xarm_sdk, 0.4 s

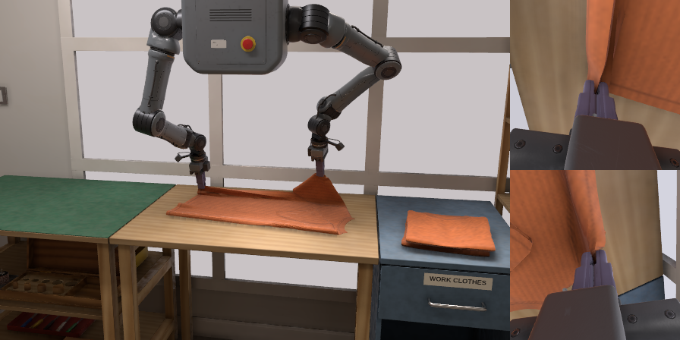R 364 -261 934, 24 -4 -97, 96 -14 24, 5. L 391 251 848, 23 -3 -97, -96 14 -23, 4. Base. Camera -1789 -406 1478, 95 18 -24, 19 -98 0
right.set_servo_cartesian([364.5, -260.7, 934.5, 166.1, 0.0, 81.5])
right.set_gripper_position(46)
left.set_servo_cartesian([390.8, 251.1, 847.9, -166.4, 0.2, -98.5])
left.set_gripper_position(40)
base.move(0.0, 0.0, 0.0)

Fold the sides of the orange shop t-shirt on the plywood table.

right.set_servo_cartesian([311.8, -252.2, 962.9, 159.4, 0.2, 81.5])
right.set_gripper_position(1)
left.set_servo_cartesian([372.6, 253.8, 857.8, -159.6, 0.2, -98.6])
left.set_gripper_position(0)
base.move(-0.1, 0.0, 0.0)
